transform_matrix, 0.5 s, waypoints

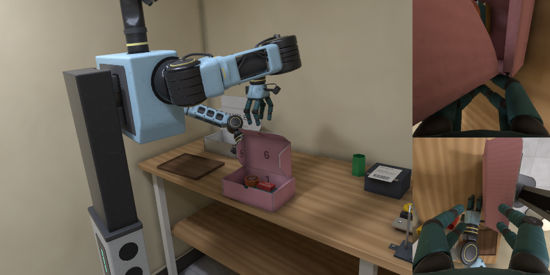R 488 -1 1079, 1 0 -100, -97 -26 0, 57, tips 18 -36 132, 19 37 131, -19 37 131, -19 -36 131. L 503 36 850, 4 -62 -78, -20 76 -62, 0, tips 19 6 130, 19 -5 131, -19 -7 131, -19 4 131. Base. Camera -290 -918 1410, 48 82 -31, 84 -53 -10
right matrix: 0.258 -0.966 0.005 0.488 -0.966 -0.258 -0.002 -0.001 0.003 -0.005 -1.000 1.079; gripper: 0.057; thumb: 0.018 -0.036 0.132; index: 0.019 0.037 0.131; middle: -0.019 0.037 0.131; ring: -0.019 -0.036 0.131
left matrix: -0.979 -0.201 0.039 0.503 -0.181 0.761 -0.623 0.036 0.096 -0.616 -0.782 0.850; gripper: 0.000; thumb: 0.019 0.006 0.130; index: 0.019 -0.005 0.131; middle: -0.019 -0.007 0.131; ring: -0.019 0.004 0.131
base: 0.000 0.000 0.000

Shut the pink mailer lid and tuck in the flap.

right matrix: 0.258 -0.966 -0.035 0.476 -0.966 -0.258 -0.013 0.010 0.004 0.037 -0.999 1.033; gripper: 0.060; thumb: 0.018 -0.038 0.131; index: 0.019 0.038 0.131; middle: -0.019 0.039 0.131; ring: -0.019 -0.038 0.131
left matrix: -0.979 -0.201 0.038 0.503 -0.181 0.761 -0.623 0.036 0.096 -0.617 -0.781 0.850; thumb: 0.019 0.005 0.129; index: 0.019 -0.002 0.129; middle: -0.019 -0.005 0.129; ring: -0.019 0.001 0.129
